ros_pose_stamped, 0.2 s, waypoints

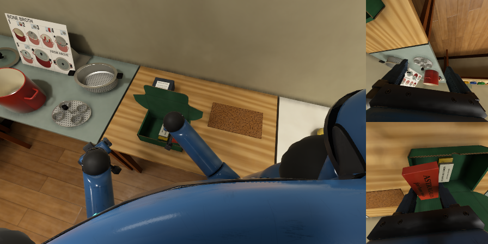R 436 -87 144, 30 -11 -95, 40 91 2, 55. L 409 266 208, 55 32 -77, -50 87 0, 94. Base. Camera 92 -17 895, 44 -12 -89, -27 -96 0
right_pose: {position: {x: 0.4361, y: -0.0870, z: 0.1438}, orientation: {x: 0.205, y: 0.965, z: -0.023, w: 0.160}}
right_gripper: {position: 0.0550}
left_pose: {position: {x: 0.4090, y: 0.2659, z: 0.2079}, orientation: {x: -0.244, y: 0.908, z: 0.089, w: 0.329}}
left_gripper: {position: 0.0940}
base: {forward: 0.0000, left: 0.0000, turn_left: 0.000}

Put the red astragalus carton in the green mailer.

right_pose: {position: {x: 0.4677, y: -0.0427, z: 0.1368}, orientation: {x: 0.253, y: 0.937, z: -0.063, w: 0.234}}
right_gripper: {position: 0.0532}
left_pose: {position: {x: 0.4089, y: 0.2661, z: 0.2079}, orientation: {x: -0.243, y: 0.908, z: 0.089, w: 0.329}}
base: {forward: 0.0000, left: 0.0002, turn_left: 0.000}
